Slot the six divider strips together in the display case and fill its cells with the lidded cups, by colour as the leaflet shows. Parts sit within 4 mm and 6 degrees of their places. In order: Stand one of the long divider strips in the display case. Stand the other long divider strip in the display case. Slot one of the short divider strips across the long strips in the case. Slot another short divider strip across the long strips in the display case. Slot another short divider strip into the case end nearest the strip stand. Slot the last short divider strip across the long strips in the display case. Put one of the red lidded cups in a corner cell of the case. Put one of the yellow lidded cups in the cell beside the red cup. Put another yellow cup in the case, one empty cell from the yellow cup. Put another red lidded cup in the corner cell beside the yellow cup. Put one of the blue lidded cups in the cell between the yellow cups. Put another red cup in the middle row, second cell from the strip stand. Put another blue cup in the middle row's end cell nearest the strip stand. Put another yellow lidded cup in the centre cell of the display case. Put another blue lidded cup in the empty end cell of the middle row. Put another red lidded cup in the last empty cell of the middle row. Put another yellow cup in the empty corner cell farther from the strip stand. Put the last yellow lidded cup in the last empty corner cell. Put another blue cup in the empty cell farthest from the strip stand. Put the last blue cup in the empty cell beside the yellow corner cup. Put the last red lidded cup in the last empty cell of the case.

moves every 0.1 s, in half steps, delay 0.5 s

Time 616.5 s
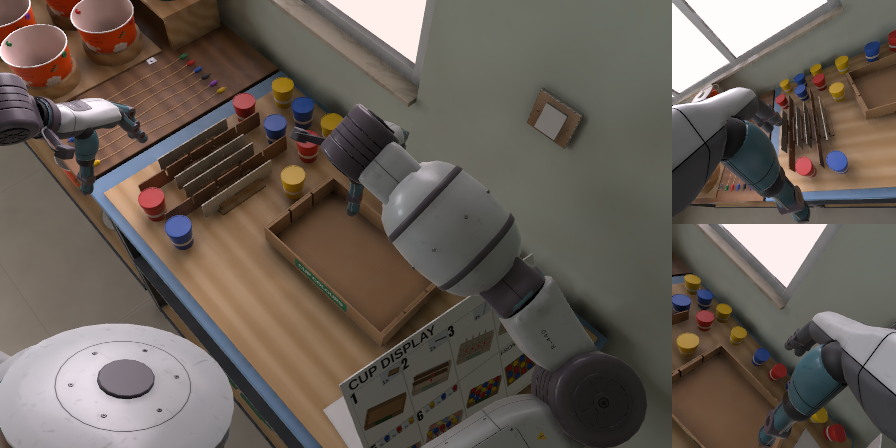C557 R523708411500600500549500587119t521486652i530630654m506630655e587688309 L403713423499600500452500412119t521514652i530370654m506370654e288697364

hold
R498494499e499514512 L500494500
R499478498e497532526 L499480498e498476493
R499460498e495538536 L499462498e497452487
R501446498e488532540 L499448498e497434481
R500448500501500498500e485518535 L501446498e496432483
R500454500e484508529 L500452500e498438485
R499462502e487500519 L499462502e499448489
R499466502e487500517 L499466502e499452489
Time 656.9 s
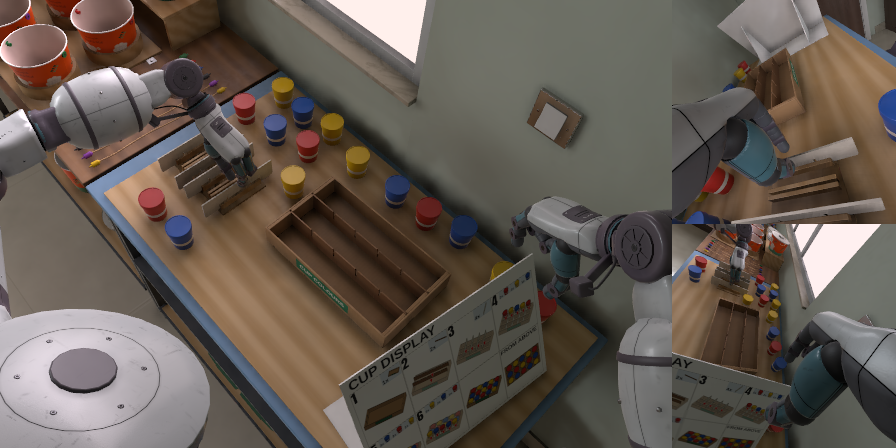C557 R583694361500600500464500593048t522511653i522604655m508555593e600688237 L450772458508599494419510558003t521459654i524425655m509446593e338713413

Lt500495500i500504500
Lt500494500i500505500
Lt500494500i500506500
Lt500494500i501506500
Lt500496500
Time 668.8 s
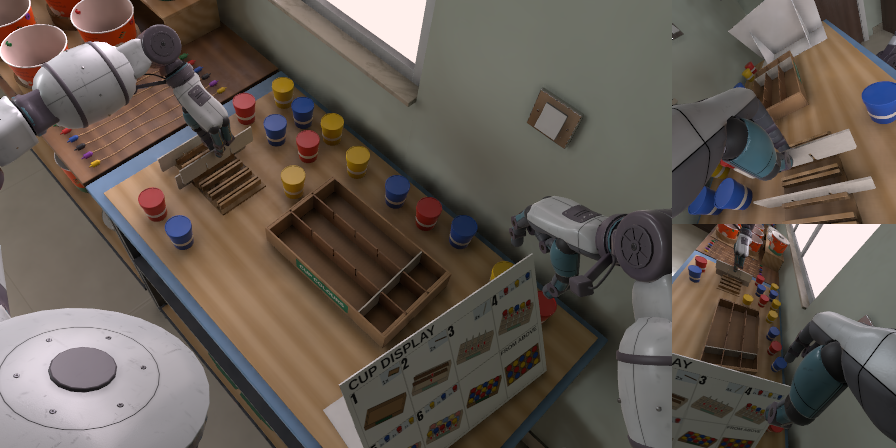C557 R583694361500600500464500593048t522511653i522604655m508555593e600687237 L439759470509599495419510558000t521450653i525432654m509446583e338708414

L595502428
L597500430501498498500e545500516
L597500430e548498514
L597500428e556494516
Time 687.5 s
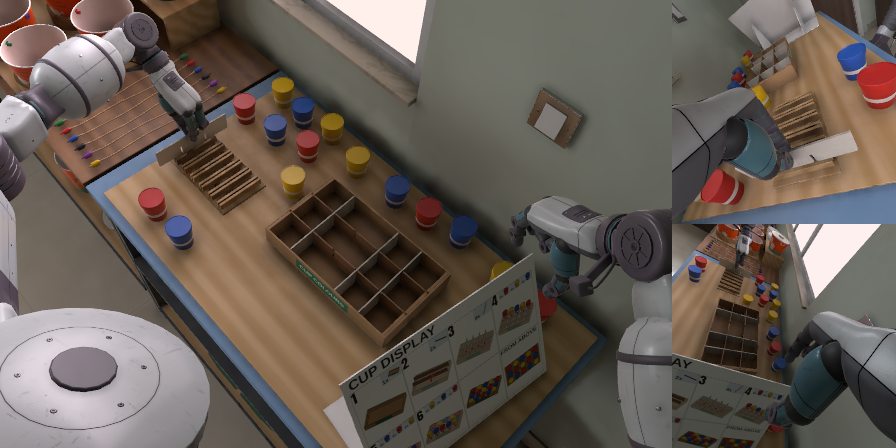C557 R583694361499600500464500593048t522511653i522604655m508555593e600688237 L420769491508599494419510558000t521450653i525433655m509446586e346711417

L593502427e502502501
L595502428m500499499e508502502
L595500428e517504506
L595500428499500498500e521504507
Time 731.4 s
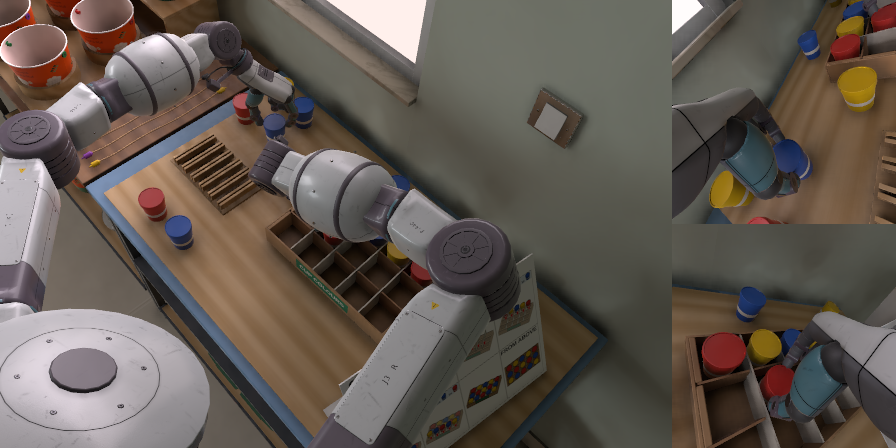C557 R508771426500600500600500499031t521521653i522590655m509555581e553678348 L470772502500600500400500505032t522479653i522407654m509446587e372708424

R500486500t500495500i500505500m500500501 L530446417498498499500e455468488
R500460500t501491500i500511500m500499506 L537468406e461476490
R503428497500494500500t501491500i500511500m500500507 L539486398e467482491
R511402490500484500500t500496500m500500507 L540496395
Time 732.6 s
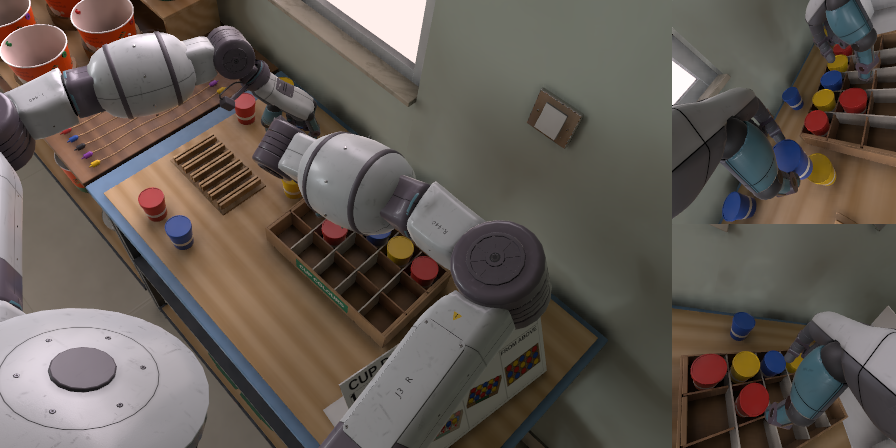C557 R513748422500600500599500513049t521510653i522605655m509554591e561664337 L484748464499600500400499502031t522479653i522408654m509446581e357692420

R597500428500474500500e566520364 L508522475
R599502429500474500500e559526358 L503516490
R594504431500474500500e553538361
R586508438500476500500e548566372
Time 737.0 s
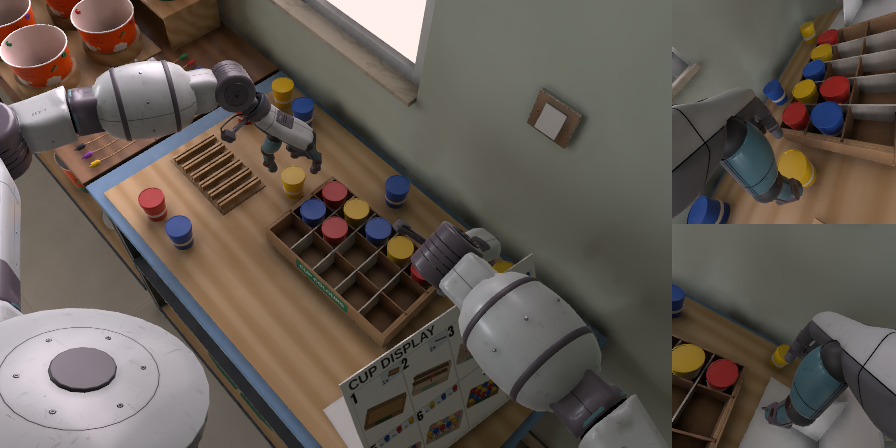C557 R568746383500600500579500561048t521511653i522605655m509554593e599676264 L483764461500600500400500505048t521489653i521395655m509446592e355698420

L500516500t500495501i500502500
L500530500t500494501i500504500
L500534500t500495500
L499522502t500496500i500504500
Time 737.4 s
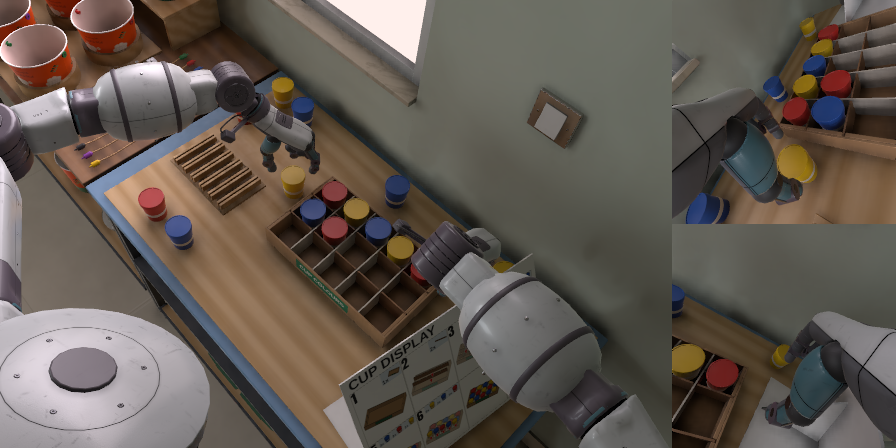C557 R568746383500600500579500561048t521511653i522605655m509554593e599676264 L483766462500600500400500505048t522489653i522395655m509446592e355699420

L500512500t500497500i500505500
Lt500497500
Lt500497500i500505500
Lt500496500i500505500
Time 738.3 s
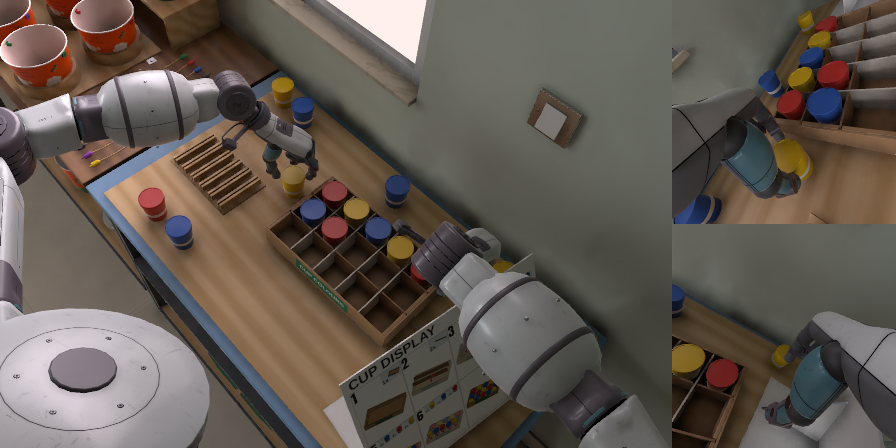C557 R568746383500600500579500561048t521511653i522605655m509554593e599676264 L483772462500600500400500505034t522480653i522405655m509446592e355702420

L506434491m500500496e500468500
L516412479500498500500m500500496e501452498
L531406460m500500496
L545422437
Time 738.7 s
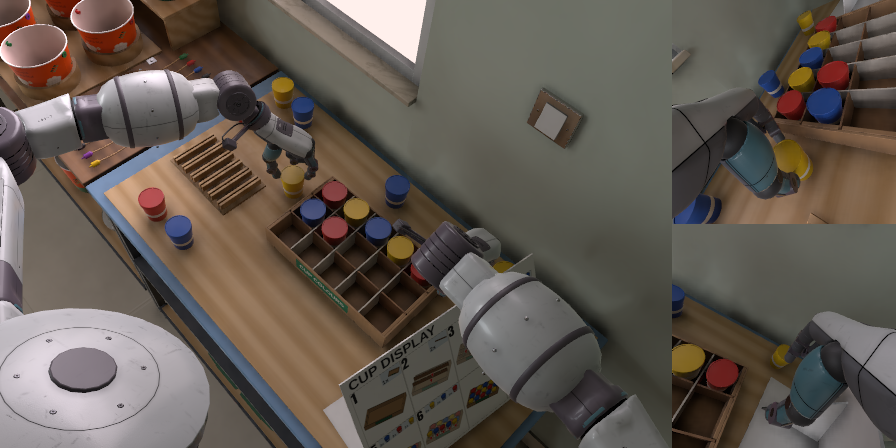C557 R568746383500600500579500561048t521511653i522605655m509554593e599676264 L483772462500600500400500505032t521479653i522407655m509446591e355702420

L557452422t500495500m500499497
L566472414500498500500e533468507
L569488410e539468508
L567496408
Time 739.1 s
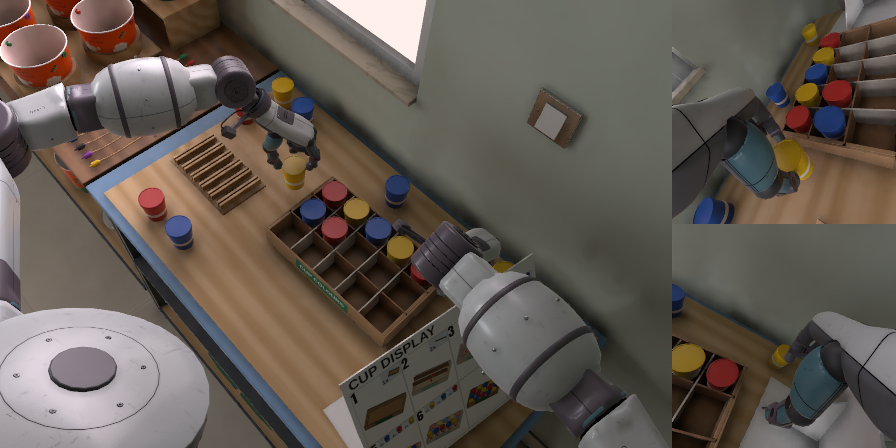C557 R568746383500600500579500561048t521511653i522605655m509554593e599676264 L485758459500600500400500504031t522478653i522407654m509446585e355697420

L567498408498498499500
L569500408e556482508
L566506412e556478506
L560510419
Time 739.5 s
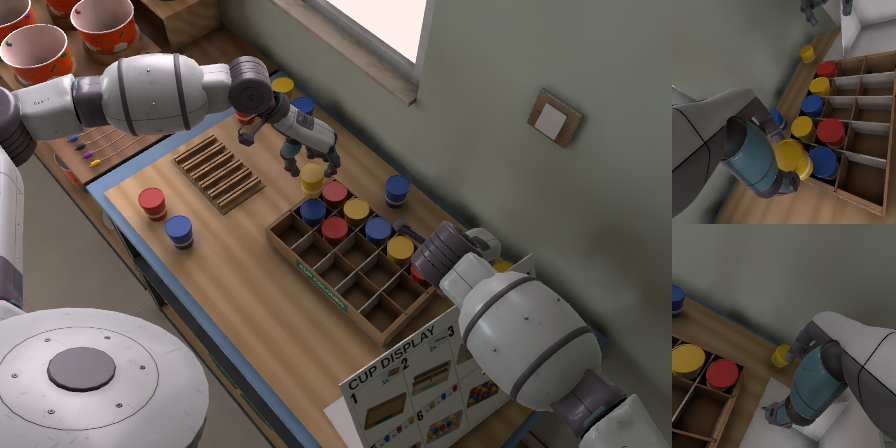C557 R568747383500600500579500561048t521511653i522605655m509554593e599676264 L496749444500600501400500503031t522478653i522408654m509445582e359690421

L548518436500500500500
L532524457
L516522479
L504514493
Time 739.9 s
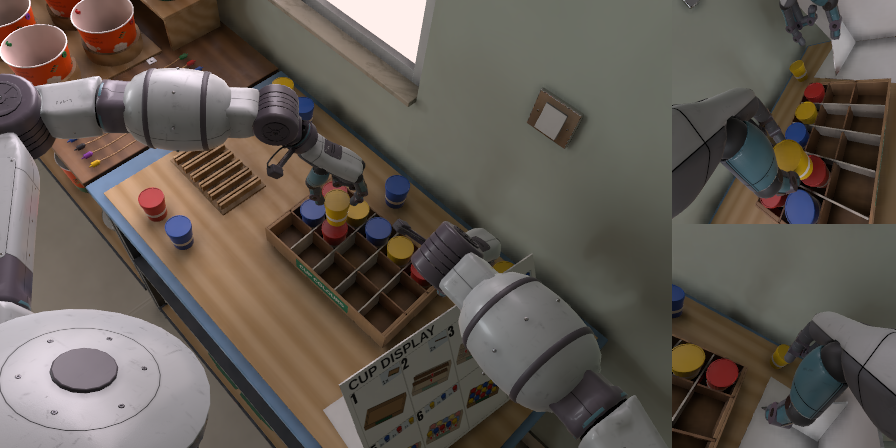C557 R568746383500600500579500561048t521511653i522605655m509554593e599677264 L510748425500600500400500501031t522478653i522408654m509445582e369686422

L501502498
hold
hold
L502522501e504504501
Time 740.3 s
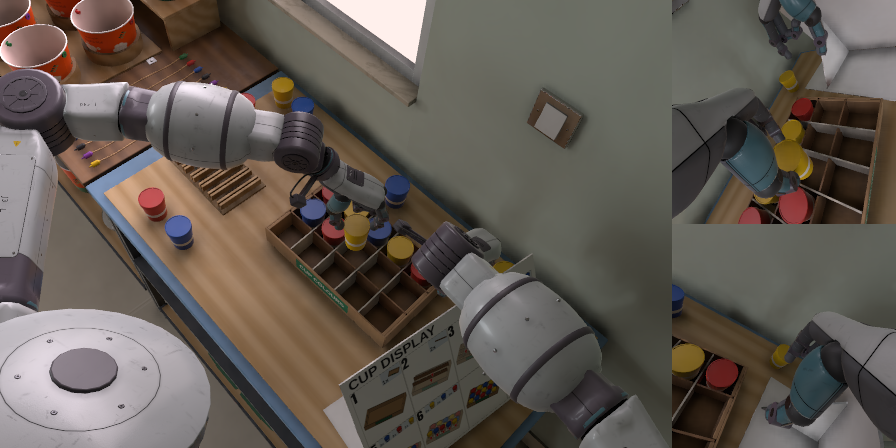C557 R568746383500600500579500561048t521511653i522605655m509554593e599676264 L519752413499600500400499502031t522478653i522408654m509445582e379684423

L504546499e510516503
L504568499e509528504
L502570501e507530504
L499562502
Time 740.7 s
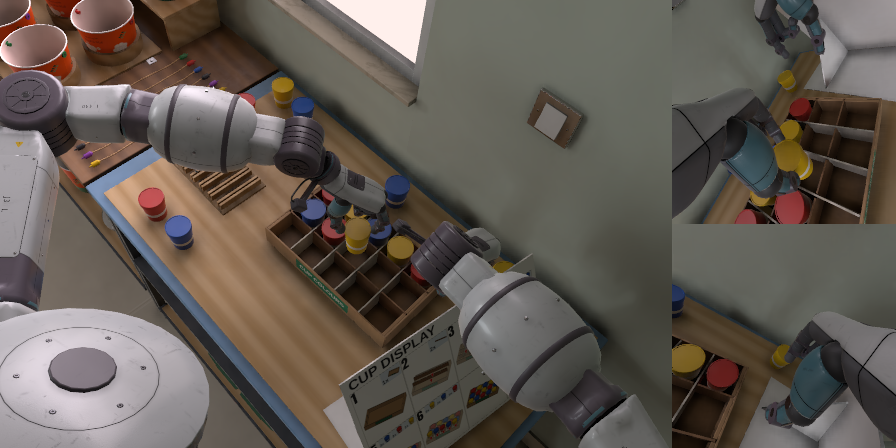C557 R568746383500600500579500561048t521511653i522605655m509554593e599676264 L519753413500600500400500501031t522478653i522408654m509445582e380685424

L500542500
L498530499
L500516500
hold
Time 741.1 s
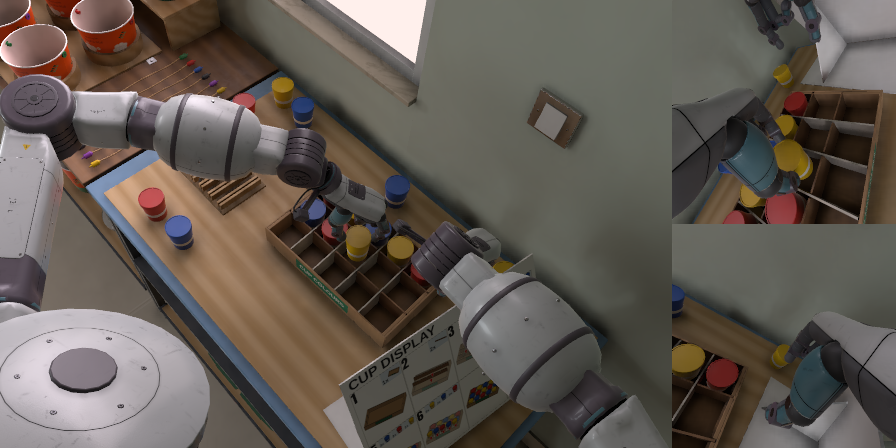C557 R568746383500600500579500561048t521511653i522605655m509554593e599676264 L519762413500600500400500502031t522478653i522408654m509445582e381687424

L500504500
L500502500
hold
hold
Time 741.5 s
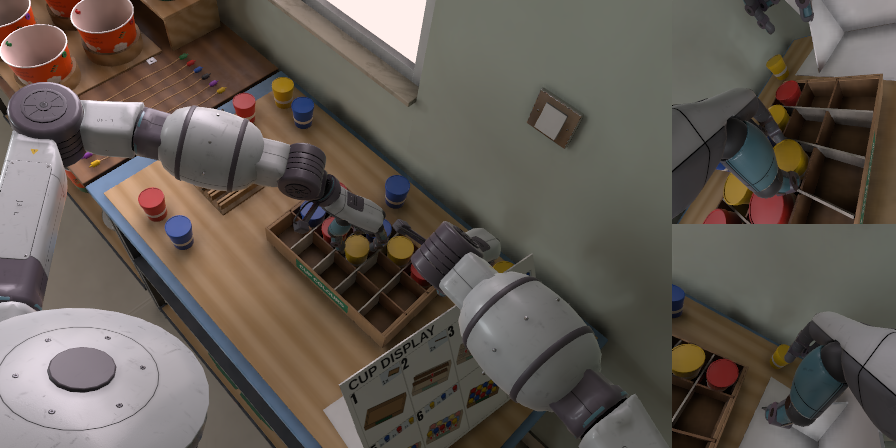C557 R568746383500600500579500561048t521511653i522605655m509554593e599676264 L519771413500600500400500502031t522478653i522408654m509445582e382692425

L500498500t500497500i500502500
Lt500501500i500500501
L500498500i500499500
Lt500501500
Lt500501500i500499499
L500494500t500501500i500499500
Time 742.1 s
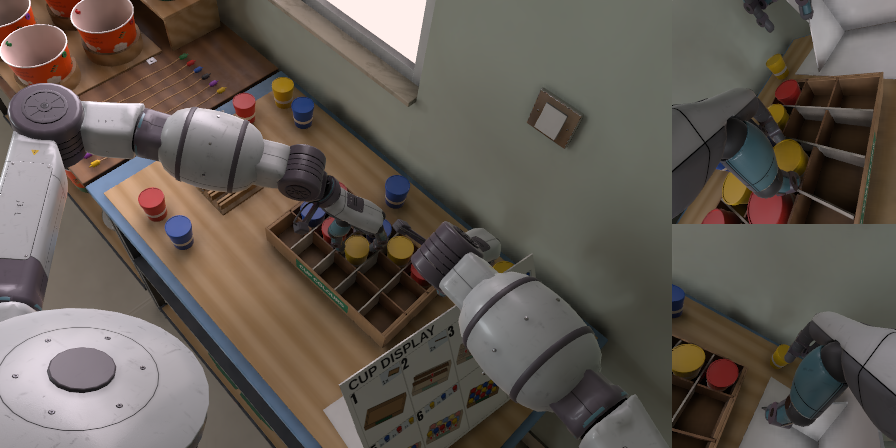C557 R568746383500600500579500561048t521511653i522605655m509554593e599676264 L519771413500600500400500502031t522478653i522408654m509445582e382693425

L500472500t500505500i500495500m500500501
L498450508t500508500i500491500m500501505e490474497
L487448544500498500500t500508500i500491500m500500507e478474496
L474460584500496500500m500500507
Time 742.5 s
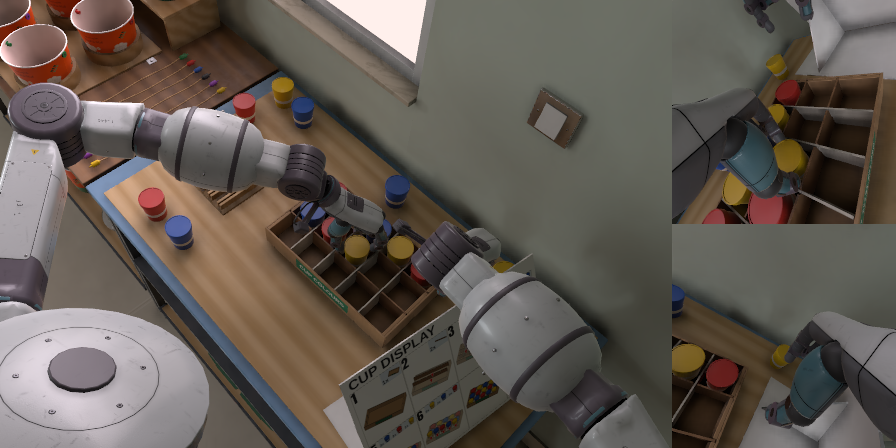C557 R568746383500600500579500561048t521511653i522605655m509554593e599676264 L519771413500600500400500502033t522479653i522406654m509445582e382692425

L465478611t500502500m500500505
L463490619500498500500m500500504
L463500619500496500500e480516499
L463498619e482516499
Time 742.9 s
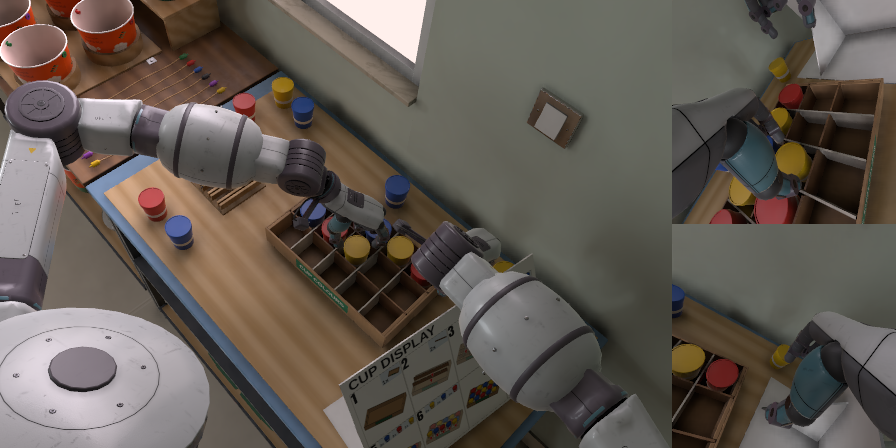C557 R568746383500600500579500561048t521511653i522605655m509554593e599676264 L519766413500600500400500502040t521484653i522401654m509446584e381690424

L464498617502496501500e490514499
L462504616e496522501
L465494619502496501500e502514501
L462504616500496500500e508518502
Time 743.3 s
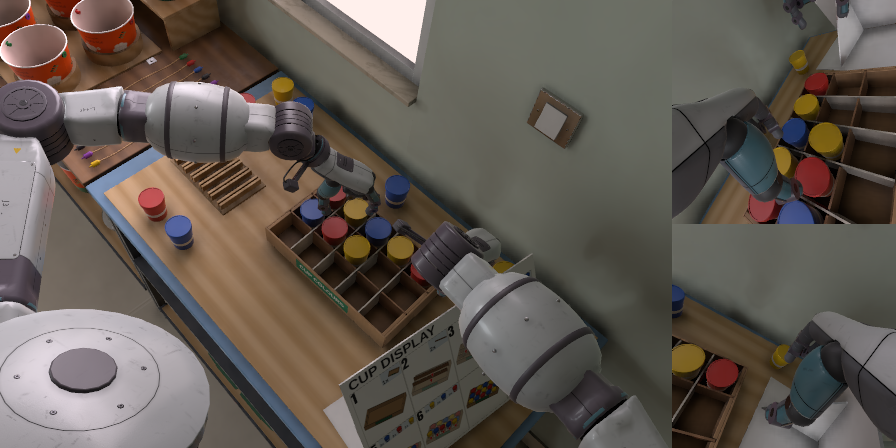C557 R568746383500600500579500561048t521511653i522605655m509554593e599676264 L513760432500600500400500500048t521489653i522396654m509446592e375691424

L464500617
L464498617502496501500
L466500617
L466500617502496501500e546514506
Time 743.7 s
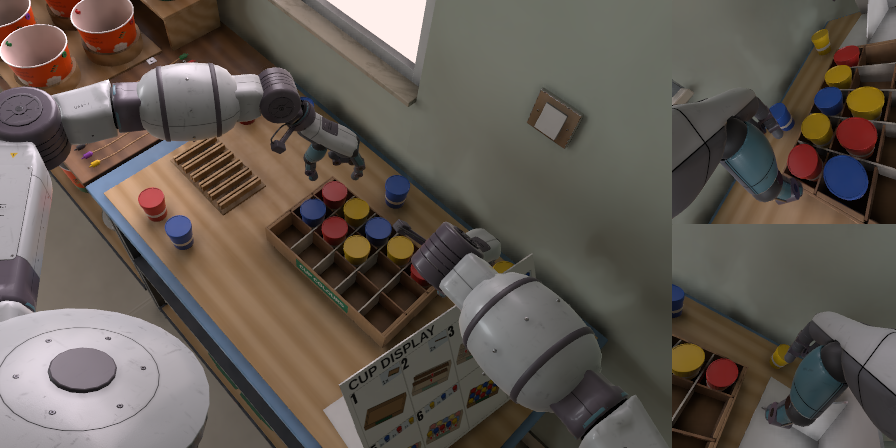C557 R568746383500600500579500561048t521511653i522605655m509554593e599676263 L506760456500600500400500497048t521489653i522395654m509446593e373694424

L464502617e555512504
L464504615502496501500e567512503
L468506607e582514501
L472512594e592514497
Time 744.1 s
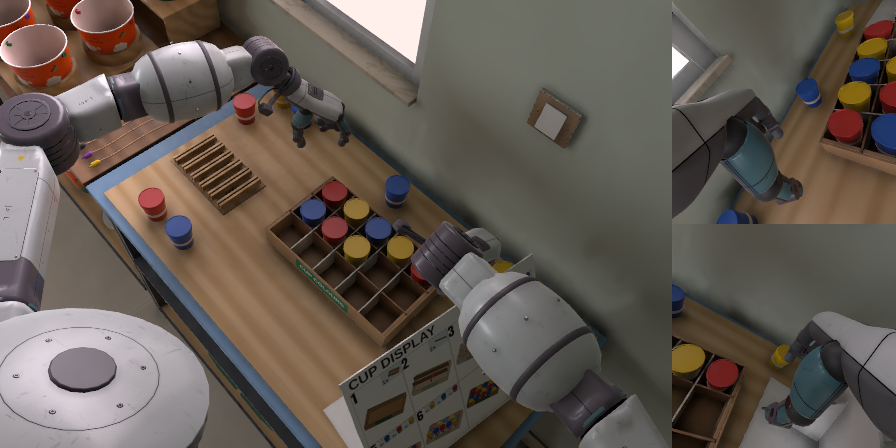C557 R568746383500600500579500561048t521511653i522605655m509554593e599676264 L498760479500600499400500495048t521489653i522395654m509446593e376699424

L481524565503498503500
L490530539
L495522517
L500506506502498501500
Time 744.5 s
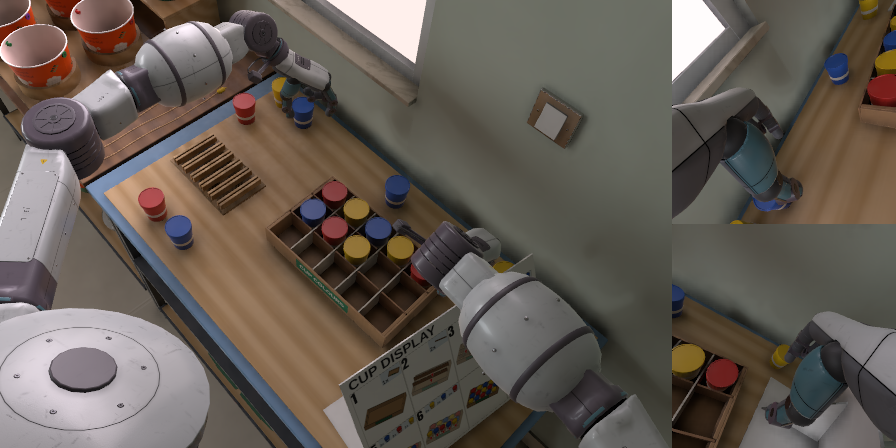C557 R568746383500600500579500561048t521511653i522605655m509554593e599676264 L491760503501600499400501493048t521489653i522395654m509446593e387702425

hold
hold
L500500500
L500508500t500496500i500504500
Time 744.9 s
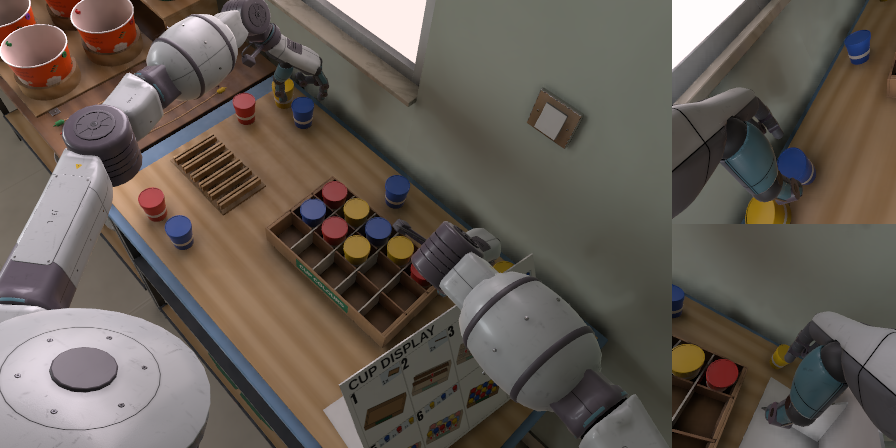C557 R568746383500600500579500561048t521511653i522605655m509554593e599676264 L487765517500600499400500492048t521489653i522395654m509446593e402705424

L501524498t500495500i500506500
L501532498t500495500i500506500
L500530500t500496500i500505500
L502516501t500496500i500505500
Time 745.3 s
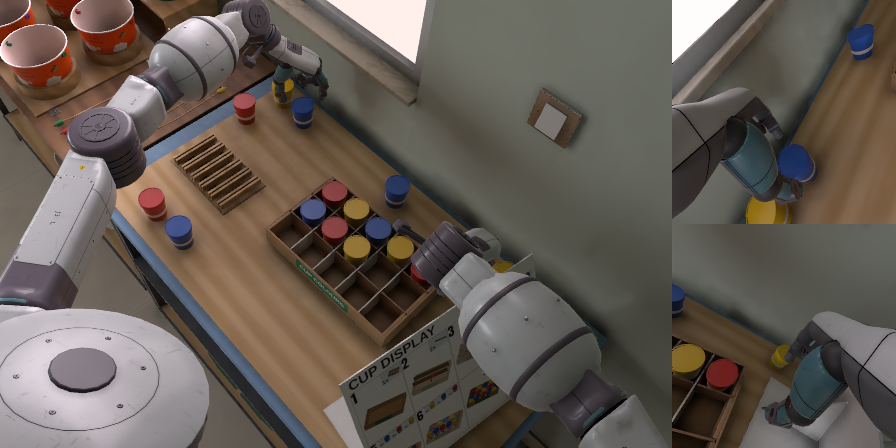C557 R568746383500600500579500561048t521511653i522605655m509554593e599676264 L487766518500600500400500491048t521489653i522395654m509446593e403706424

Lt500496500i500505500
L500500500t500496500i500504500
Lt500496500i500504500
Lt500498500i500502500
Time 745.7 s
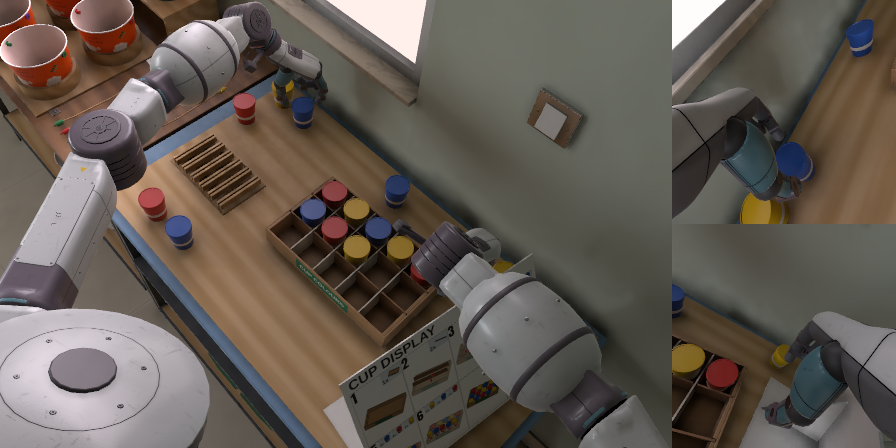C557 R568746383500600500579500561048t521511653i522605655m509554593e599676264 L487769518500600500400500491041t521485653i522401654m509446593e403708424

R500496500 Lt501495499i501505499m500500496
R500476500
R500450500 Lt500494499i500506499m500500496
R500418500 Li500505500m500500496
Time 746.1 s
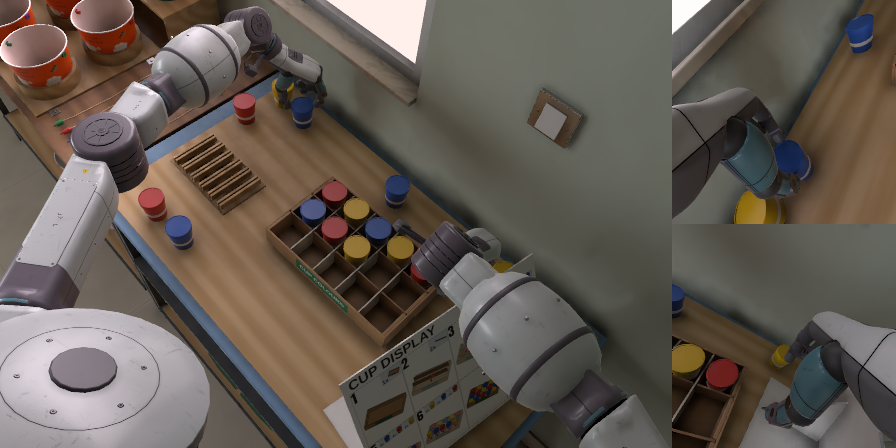C557 R568746383500600500579500561048t521511653i522605655m509554593e599676264 L487772518500600500400500491034t521481653i522406654m509446593e403709424

R500400500e498486493 Lm500500496
R498388499 Lm500500496
R500390500e498488501
R500396500e496488509 Lt500494500i501506500m500500497
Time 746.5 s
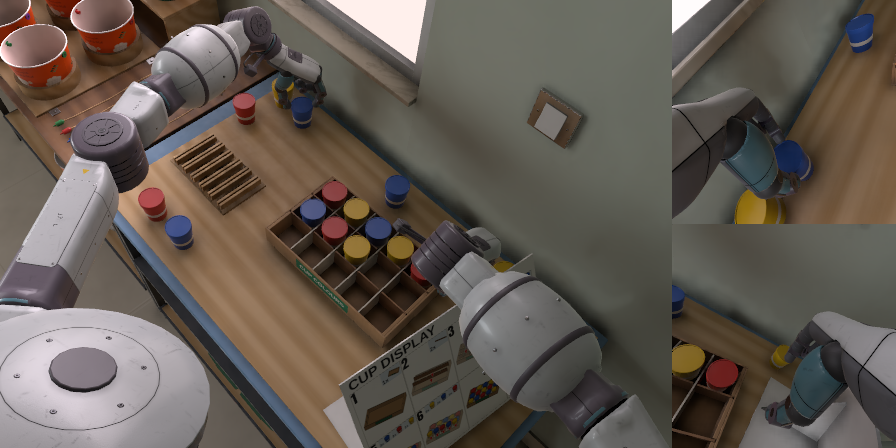C557 R568745383500600500579500561048t521511653i522605655m509554593e599676263 L487772518500600500400500491033t522480653i522407654m509446590e403709424

R500410500
R500428500
R500446500
R500472500
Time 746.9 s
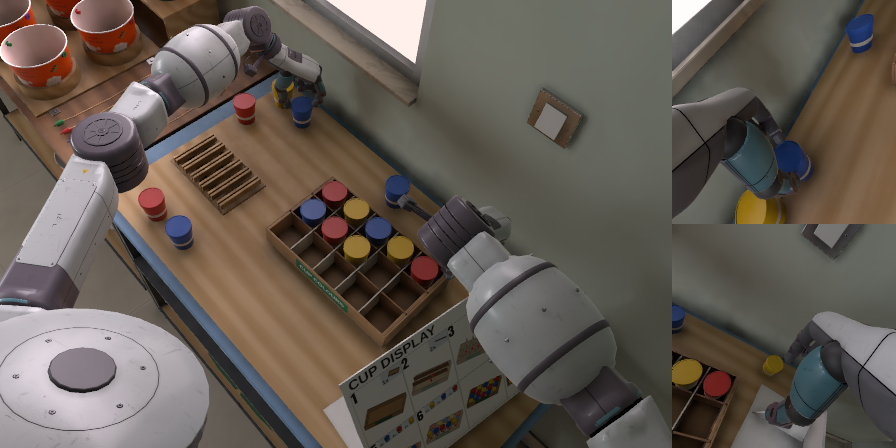C557 R568729383500600500579500561048t521511653i522605655m509554593e598673262 L487771518500600500400500491032t521479653i522408654m509446585e403709424

Lm500499499
hold
hold
L499484496
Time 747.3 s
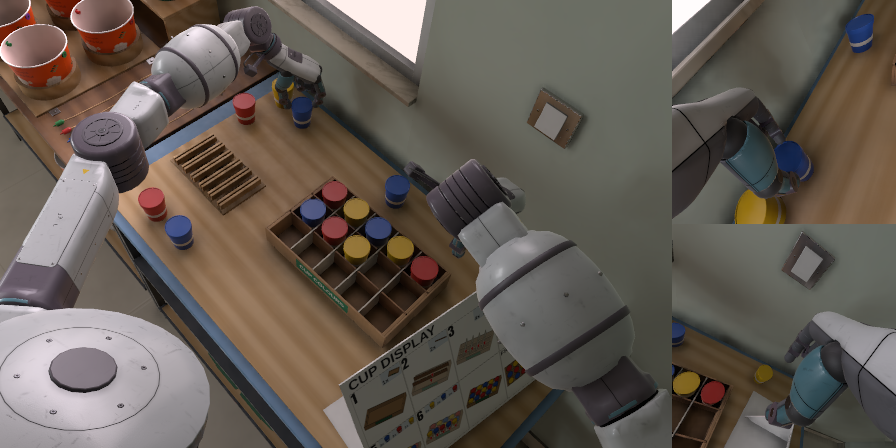C557 R568707383500600500579500561048t521511653i522605655m509554593e597669263 L487772518500600500400500491031t521479653i522408655m509446582e403709424

L496468491
L490448481
L486440467e430462507
L487440455e420460504
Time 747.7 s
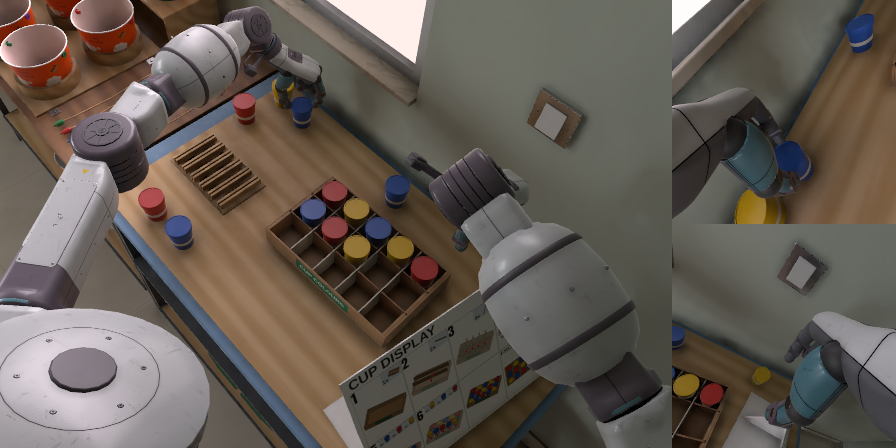C557 R568704383500600500579500561048t521511653i522605655m509554593e597668264 L487772518500600500400500491031t521478653i522408655m509445581e403709424

L493444447e425464501
L502446445e442468501
L511440441498502499500
L527454426
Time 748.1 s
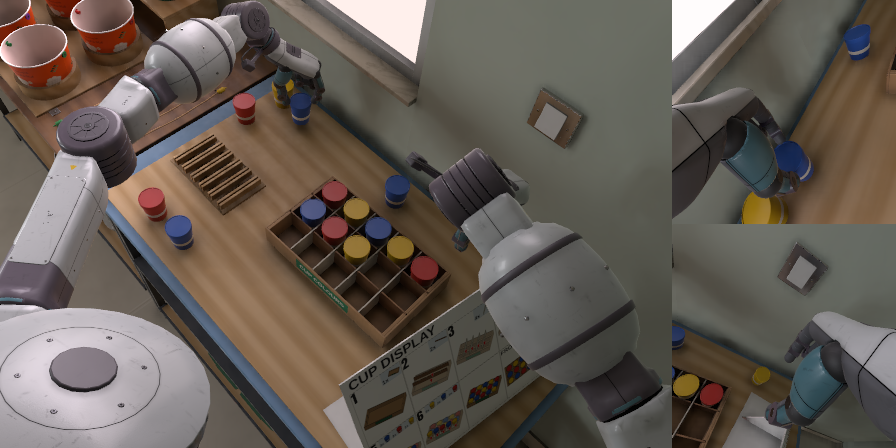C557 R568704383500600500579500561048t521511653i522605655m509554593e597668264 L486765515500600501400500491031t521478653i522408655m509445581e398706425

L542474408498502499500
L551492398498502499500e474480497
L551498398498504499500e480482497
L553500398e486482496
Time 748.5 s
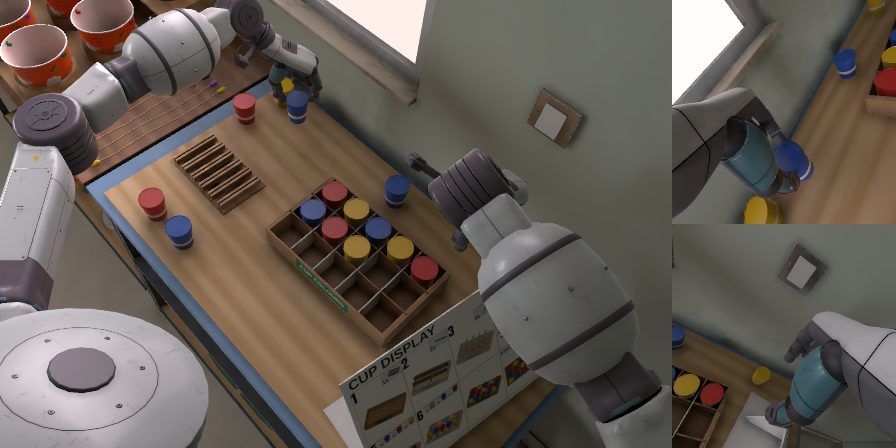C557 R568704383500600500579500561048t521511653i522605655m509554593e597668264 L485753505500600501400500491031t521478653i522408655m509445581e383699425

L553502398e494488498
L553500398498502499500e499484498
L551502398498504499500e504488499
L553498398e510484501
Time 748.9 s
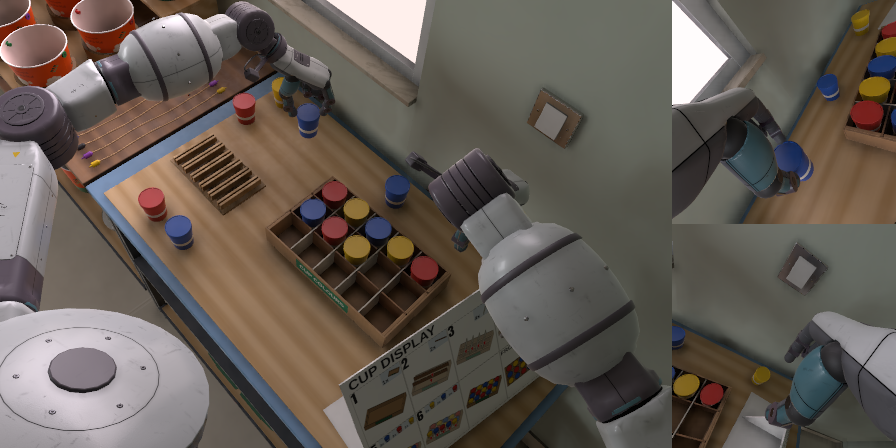C557 R568704383500600500579500561048t521511653i522605655m509554593e597668264 L493748487500600501400500493031t521478653i522408655m509445581e375694424

Re498498499 L551502398e516484500
L553500398498502499500e525480500
L553494398501504498500
L550506395500504500500
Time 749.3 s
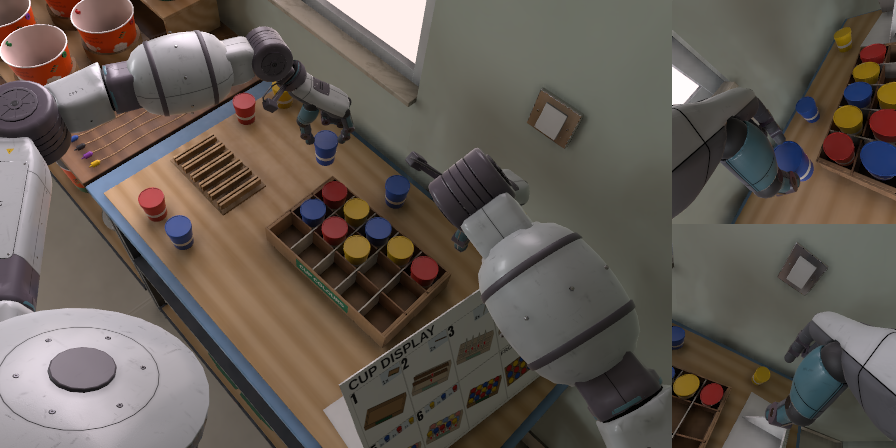C557 R568704383500600500579500561048t521511653i522605655m509554593e597668264 L503748466500600500400500494031t521478653i522408655m509445581e374690424

L551504398e539484500
L553500400498502499500e542474498
L553500398
L551496398500504500500
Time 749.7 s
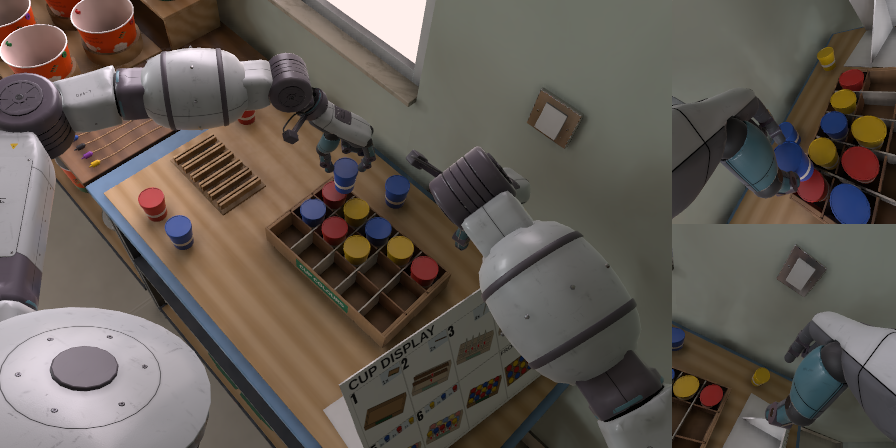C557 R568703383500600500579500561048t521511653i522605655m509554593e597667263 L514747446500600500400500496031t521478653i522408655m509445581e377686424

L552500396t501495500i500506499e557482496
L553502398e557478494
L553504400498502499500e560480493
L547508407e562486491
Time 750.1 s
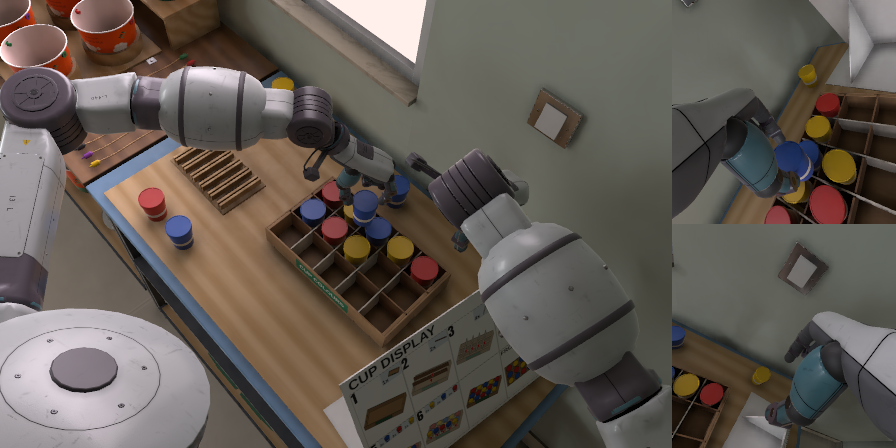C557 R568704383500600500579500561048t521511653i522605655m509554593e597668263 L524748425500600500400500498031t521478653i522408655m509445581e384683424

L540514415500502500500e558494492
L530520440501502498500e543502495
L520522464e528504497
L506520485
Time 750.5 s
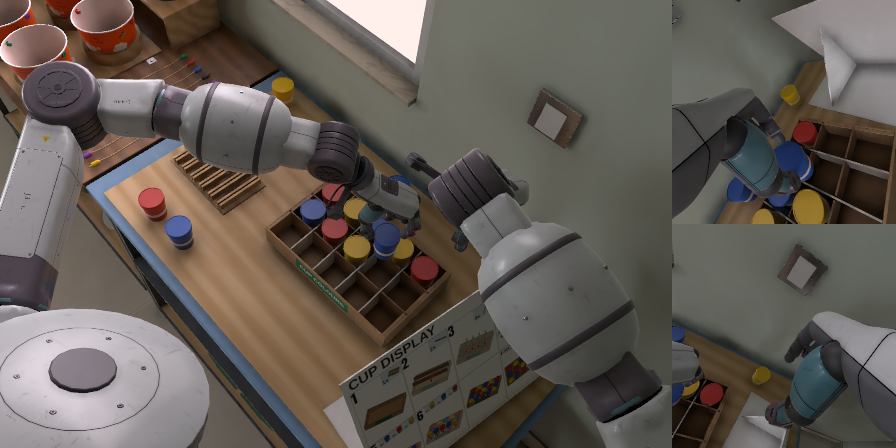C557 R568704383500600500579500561048t521511653i522605655m509554593e597668263 L535748404500600501400500499031t522479654i522409655m509445581e395678423

L503506497
hold
hold
hold
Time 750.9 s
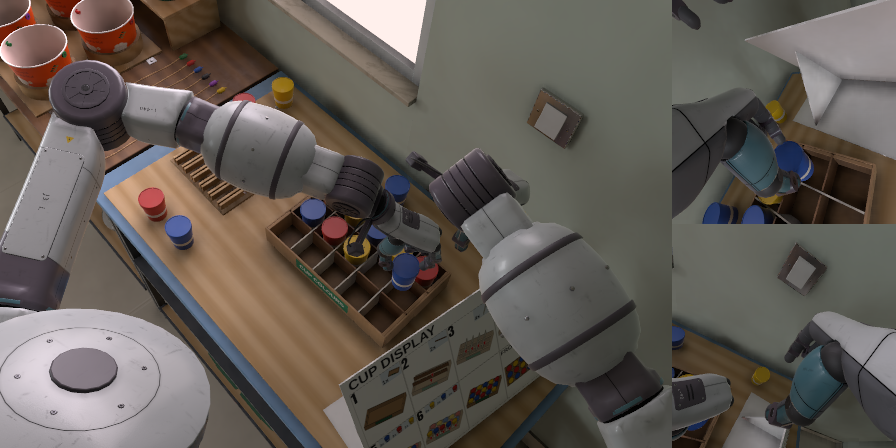C557 R568704383500600500579500561048t521511653i522605655m509554593e597667263 L542751389500600501400500501031t522479654i522409655m509445581e407676421

L502522499
L504546499
L504566499e514532504
Re499502502 L501568502e512532503
L500560500
